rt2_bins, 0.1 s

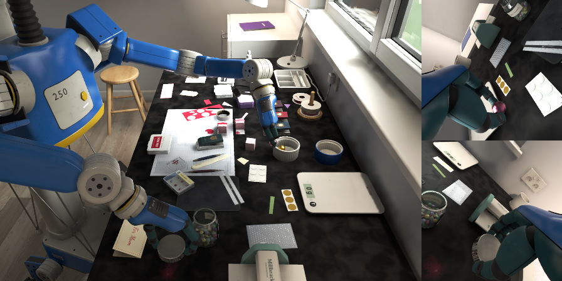R 609 -309 154, 0 0 -100, 96 28 0, 48, tips 16 14 124, 22 77 125, 4 79 125. L 722 171 118, 29 10 -95, -36 93 -1, 8, tips 15 -31 124, 16 -62 125, 6 -45 63. Camera 852 -677 724, -30 75 -58, 94 35 -3

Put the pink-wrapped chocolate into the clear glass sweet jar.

0 128 128 128 128 128 128 166 128 128 128 128 128 128 128 128 128 123 112 133 126 132 133 255 129 127 128 128 128 128 128 128 128
